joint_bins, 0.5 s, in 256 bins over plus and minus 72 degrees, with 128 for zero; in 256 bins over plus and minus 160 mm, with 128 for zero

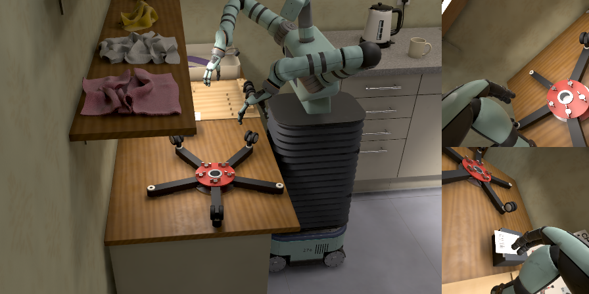R joints 116 72 -104 128 85 -43 58, 448 -106 201, 0 0 -100, 71 70 1, 60, tips 13 3 104, 20 76 105, 5 76 105. L joints 63 142 -57 125 -82 51 -172, 360 466 313, 0 0 -100, -98 -18 0, 81, tips 13 10 103, 18 -89 104, 3 -90 105. Torso joints 213. Base. Camera 638 1909 1123, -9 -84 -54, -99 11 0

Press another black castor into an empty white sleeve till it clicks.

128 128 128 128 128 128 129 189 128 128 128 128 128 128 128 128 128 128 128 127 128 128 128 127 255 128 128 128 128 128 128 128 128 128 128 128 91 128
